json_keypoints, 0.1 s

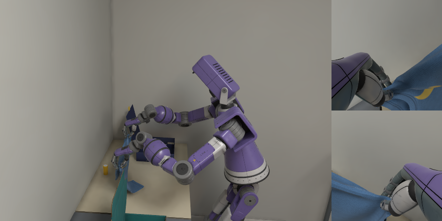R 631 -141 245, 19 1 -98, 98 5 19, 0, tips 16 41 123, 21 56 125, 4 56 125, -12 51 122. L 612 155 202, 16 0 -99, -99 -6 -16, 2, tips 16 -41 123, 21 -58 125, 4 -58 125, -13 -54 122. Base. Camera 263 1524 1008, 7 -94 -32, -99 -9 4
{"right": {"points": [607.8, -142.2, 362.9, 620.7, -141.6, 243.2, 640.6, -140.7, 247.1], "thumb": [15.7, 40.7, 123.2], "index": [21.3, 56.5, 125.2], "middle": [4.4, 55.7, 124.6], "ring": [-12.4, 51.3, 121.7]}, "left": {"points": [593.4, 154.9, 320.5, 601.1, 154.8, 200.2, 623.3, 156.0, 203.8], "thumb": [15.9, -40.5, 122.6], "index": [20.9, -57.7, 124.9], "middle": [4.4, -58.3, 124.7], "ring": [-12.5, -53.8, 121.6]}, "base": [0.0, 0.0, 0.000]}

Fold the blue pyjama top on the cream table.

{"right": {"points": [607.8, -142.3, 362.8, 620.8, -141.6, 243.1, 640.4, -140.7, 246.9], "thumb": [16.0, 51.4, 119.2], "index": [20.6, 48.5, 122.1], "middle": [3.7, 53.3, 123.2], "ring": [-12.4, 52.1, 121.7]}, "left": {"points": [591.8, 160.1, 341.2, 602.9, 161.0, 221.3, 622.6, 162.0, 224.8], "thumb": [16.8, -48.5, 120.2], "index": [20.5, -50.4, 122.2], "middle": [3.7, -56.4, 123.7], "ring": [-12.4, -53.3, 121.1]}, "base": [-0.1, 0.2, 0.000]}
